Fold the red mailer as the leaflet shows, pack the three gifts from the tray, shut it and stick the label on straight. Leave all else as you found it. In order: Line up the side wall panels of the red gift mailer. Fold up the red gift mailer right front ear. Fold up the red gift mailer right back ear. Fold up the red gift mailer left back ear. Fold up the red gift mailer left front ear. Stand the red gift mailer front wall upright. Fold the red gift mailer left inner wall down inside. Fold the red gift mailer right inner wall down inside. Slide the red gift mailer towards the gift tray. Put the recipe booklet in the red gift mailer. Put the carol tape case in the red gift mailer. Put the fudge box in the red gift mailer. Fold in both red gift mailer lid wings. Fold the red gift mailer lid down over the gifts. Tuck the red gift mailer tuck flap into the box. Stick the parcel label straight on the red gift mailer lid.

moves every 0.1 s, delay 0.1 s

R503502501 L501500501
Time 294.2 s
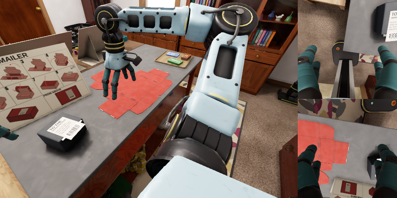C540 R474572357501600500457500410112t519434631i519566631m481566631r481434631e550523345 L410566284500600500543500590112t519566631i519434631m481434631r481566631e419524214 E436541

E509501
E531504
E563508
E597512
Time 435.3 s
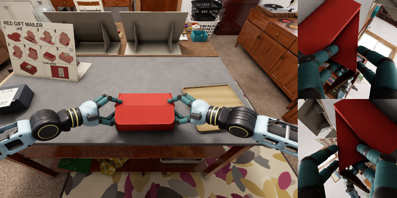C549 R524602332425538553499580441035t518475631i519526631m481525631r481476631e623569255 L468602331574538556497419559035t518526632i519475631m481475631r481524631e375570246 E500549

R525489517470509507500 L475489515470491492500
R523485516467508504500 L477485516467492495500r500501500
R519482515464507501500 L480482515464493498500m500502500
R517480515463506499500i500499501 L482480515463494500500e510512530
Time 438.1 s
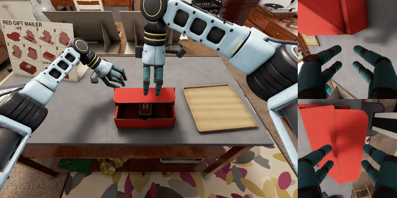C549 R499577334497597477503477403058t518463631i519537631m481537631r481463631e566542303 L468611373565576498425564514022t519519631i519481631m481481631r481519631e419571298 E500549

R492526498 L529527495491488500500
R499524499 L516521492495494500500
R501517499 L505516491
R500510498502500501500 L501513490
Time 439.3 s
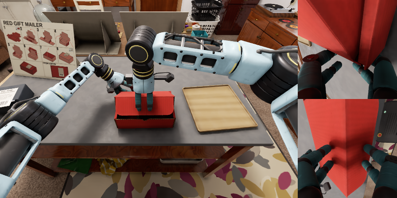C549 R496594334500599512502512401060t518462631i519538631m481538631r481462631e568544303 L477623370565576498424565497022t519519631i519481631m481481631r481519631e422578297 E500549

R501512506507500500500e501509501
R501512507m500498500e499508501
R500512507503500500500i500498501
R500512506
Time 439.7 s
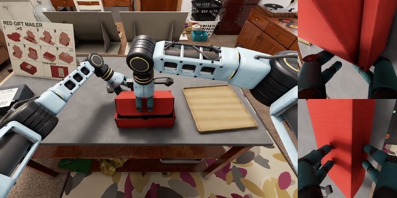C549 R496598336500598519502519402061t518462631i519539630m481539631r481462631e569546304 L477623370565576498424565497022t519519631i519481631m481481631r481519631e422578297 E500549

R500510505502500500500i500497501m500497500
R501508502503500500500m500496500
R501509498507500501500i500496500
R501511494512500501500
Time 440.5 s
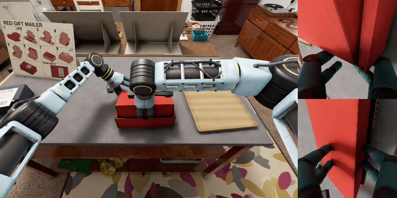C549 R496605335499593538502538407060t518462631i519537631m481537631r481462631e571548303 L477623370565576498424565497022t519519631i519481631m481481631r481519631e423578297 E500549

R500506494480500500500t500501500
R500506495474500499500
R500507496472500499500t500506499i500492499m500492499r500509499
R500507496474500500500t500507499i500492499m500492499r500511499 Lt501500499
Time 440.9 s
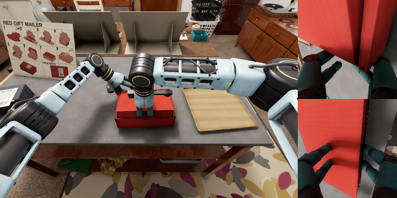C549 R496607333500599517502517401058t518461631i519535631m481535631r481460631e570551304 L477623370565576498424565497022t518519632i519481631m481481631r481519631e422578297 E500549

R500508496479500500500t500509500i500490499m500490499r500513499
R501509497485500500500t500508500i500491499m500490499r500513499 L500500499
R501507499491500500500t500501500i500500499m500499500r500504500 L500497505
R501505499t500498500i500505500m500505500r500498500 L500495509
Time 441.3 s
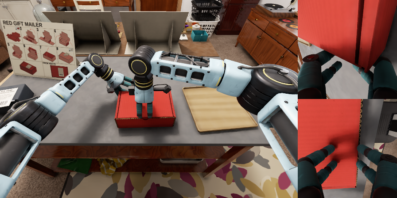C549 R496609332501600494502494400040t518469630i519525630m481525630r481472630e566554304 L477623370565576498424565497022t519519631i519481631m481481631r481519631e422578297 E500549

R501503498498500500500t500493501i500512501m500512501r500490501 L501495509
Rt500492501
Rt500492501
Rt500492500r500494500
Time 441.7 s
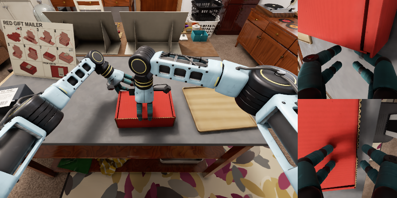C549 R496609332501600491502491400054t518465631i519536631m481535631r481466631e565555304 L477621373565576498424565497022t519519631i519481631m481481631r481519631e427575299 E500549

hold
R500502501m500501500r500495500e499496500 L501500499
R500498501t501496501r500496501e499491500 L501496499e498492501
R500489500e499485500 L500488499e498485501
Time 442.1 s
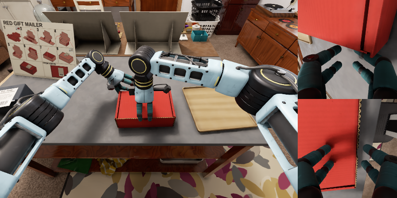C549 R496609332501600491502491400060t518461631i519537631m481537631r481462631e565555304 L477621373565576498424565497022t519519631i519481631m481481631r481519631e427575299 E500549

R501479499e499479500 L500478499e498478501
R500474498t500503500r500502500e500476500 L500474498e500476500
R501475498t499504499e499476500 L501474497e501475501
R501478499e499477500 L501477498e502475501
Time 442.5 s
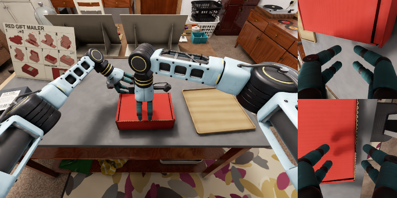C549 R496608332501600491502491400062t519459632i519537631m481537631r481460631e565554304 L477619373565576498424565497022t519519631i519481631m481481631r481519631e425575299 E500549

R501480500t500502500e499478500 L500480499e503477501
R500482500t500501500e499479500 L500482499e503478501
R500486499e499481500 L500487498e504480500
Re499487500 L501493498e505484500
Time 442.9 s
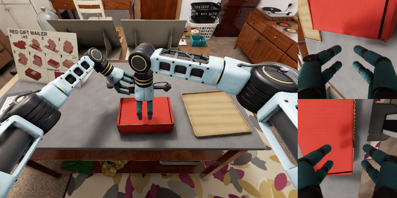C549 R496608332501600491502491400059t519462631i519537631m481537631r481462631e565554304 L477619373565576498424565497022t519519631i519481631m481481631r481519631e425574299 E500549

Le505491501
hold
R501501499 L500500499
hold
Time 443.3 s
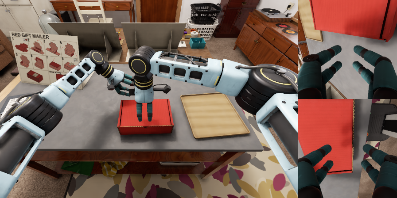C549 R496610332501600491502491400059t519463631i519537631m481537631r481462631e565554304 L477621373565576498424565497022t519519631i519481631m481481631r481519631e426574299 E500549

hold
R514499512501500500500 L486491498514507502500
R527497526503500500500 L473483497528515504500
R537496536504500500500 L462477496539521505500
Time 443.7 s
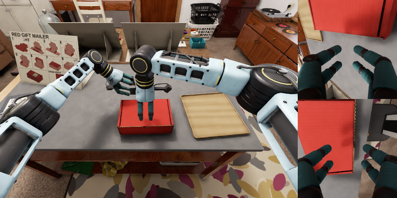C549 R498609334501600491502491400059t519463631i519537631m481537631r481462631e565554304 L475620373564577502423564505022t519519631i519481631m481481631r481519631e424574298 E500549

R538495538504500500500 L459476495541522505500
R539495538504500500500 L459476495541523505500
R540495539504500500500 L458477495539522506500
R540496539504500500500 L454481493536519509500
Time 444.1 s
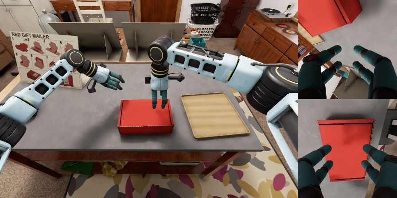C549 R511608348500600495502495400059t519463631i519537631m481537631r481462631e571553303 L460611373562575523427544553022t519519631i519481631m481481631r481519631e405577288 E500549

R538496536504500500500e505493499 L448486490532513513500
R526497525504500500500 L443493485527506518500
R514498512 L440497482522501521500e462484458
L440500480519498522500e465479457
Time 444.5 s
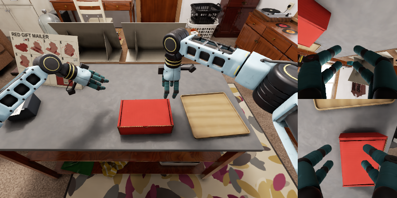C549 R522606359500600499503499400059t519463631i519537631m481537631r481462631e574552303 L442607370553573543432507573022t519519631i519481631m481481631r481519631e390576275 E500549

L440501481518497522500e469476456
L440502481518496522500
L439502481518496522500
L439501481518496522500
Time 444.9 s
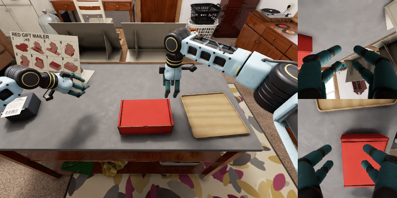C549 R523606360500600500502500400059t519463631i519537631m481537631r481462631e575552303 L420607364531572562432472568022t519519631i519481631m481481631r481519631e379569259 E500549

L439501481518496523500
L440501481518496523500
L440502481518496523500
L440502481518496522500
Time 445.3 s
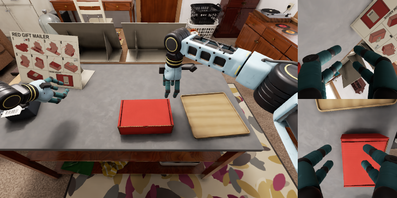C549 R523606360500600500502500400059t519463631i519537631m481537631r481462631e575552303 L398607358509563577441441555023t519519631i519481631m481481631r481519631e373557245 E500549

L441502481518497522500
L442502481518497522500
L444503482518497522500
L443503482518496522500
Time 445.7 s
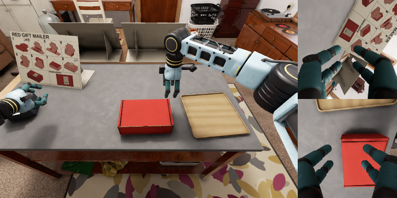C549 R523606360500600500502500400059t519463631i519537631m481537631r481462631e574552303 L376607352491545589458417538023t519519631i519481631m481481631r481519631e373549236 E500549

L441503482519496522500
L440503482519496522500
L441503482519497522500
L450507475517497520500
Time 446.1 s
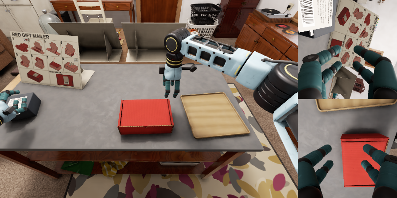C549 R523606360500600500502500400059t519463631i519537631m481537631r481462631e575552303 L355608346478521595480403517023t519519631i519481631m481481631r481519631e373551232 E500549

L462513465515498517500
L482520455510498512500
R501501498 L499525450
L506521460
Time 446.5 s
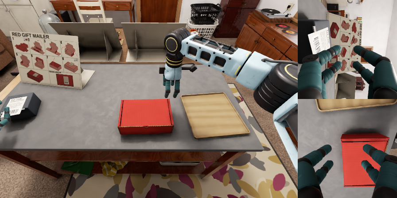C549 R523606360500600500502500400059t519463631i519537631m481537631r481462631e575552303 L343612334474502597499400501023t519519631i519481631m481481631r481519631e373554234 E500549

L506512477
L502505493501500500500
L501501499
hold
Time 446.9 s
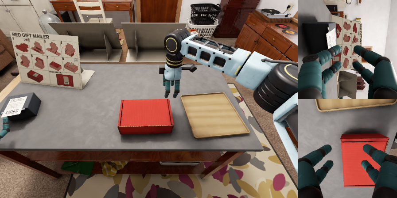C549 R523606360500600500502500400059t519463631i519537631m481537631r481462631e575552303 L344616326474500597500400500023t519519631i519481631m481481631r481519631e373553233 E500549

Rt500504500i500496500m500496500r500503500 L501500499
Rt500505500i500495500m500495500r500505500 L501509501
Rt500505500i500495500m500495500r500505500 L501521503
Rt500505500i500495500m500495500r500505500 L500530506
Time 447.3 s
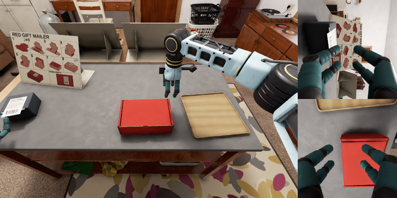C549 R523606360500600500502500400052t519466631i519534631m481534631r481465631e575552303 L344618327474500597500400500023t519519631i519481631m481481631r481519631e372554234 E500549

Rt500505500i500495500m500495500r500505500 L499533507
Rt500505500i500495500m500495500r500505500 L497526513
Rt500505500i500495500m500495500r500505500 L496517519
Rt500505500i500495500m500495500r500505500 L495507521
